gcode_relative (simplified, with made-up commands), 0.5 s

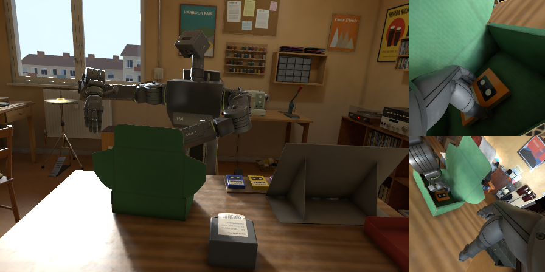R 482 -292 245, 0 -1 -100, 90 43 0, 81, tips 13 -11 103, 17 88 105, 3 90 105, -11 91 102, -23 88 86. L 575 -48 21, 0 0 -100, -100 -1 0, 66, tips 12 0 104, 17 -79 105, 3 -79 106, -10 -79 102, -24 -76 91. Base. Camera 1438 226 494, -96 -12 -25, -14 99 6

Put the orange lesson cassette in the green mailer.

T2 G91 G1 X0.0 Y0.0 Z0.0 A0.0 B0.0 C0.0 S79.0
T2 M100 (thumb) 0.0 10.3 -0.3
T2 M100 (index) -0.1 -6.5 -0.3
T2 M100 (middle) 0.1 -7.3 0.0
T2 M100 (ring) -0.1 -7.7 0.0
T2 M100 (little) 0.3 -7.7 -3.7
